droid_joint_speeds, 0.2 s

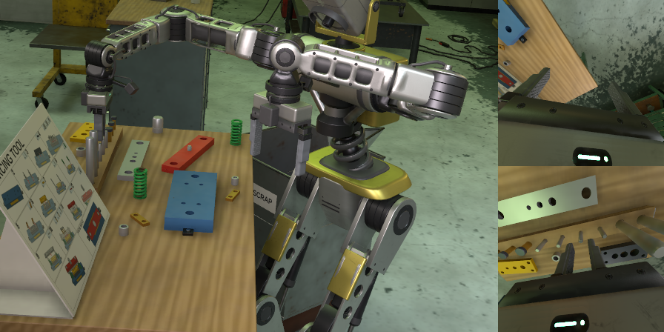R joints 104 77 -111 93 -87 83 -121, 416 -450 103, 0 0 -100, 68 73 0, 26. L joints 115 43 -97 96 -71 98 -127, 446 195 265, 0 0 -100, 0 100 0, 110. Torso joints 379. Base. Camera 1494 1148 833, -66 -65 -38, -72 69 7

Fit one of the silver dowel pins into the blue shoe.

[-0.15, -0.01, -0.04, -0.03, -0.03, -0.18, -0.02, 0.76, 0.00, 0.00, 0.00, 0.00, 0.00, 0.00, 0.00, 0.00, 0.000, 0.000, 0.000, 0.00]
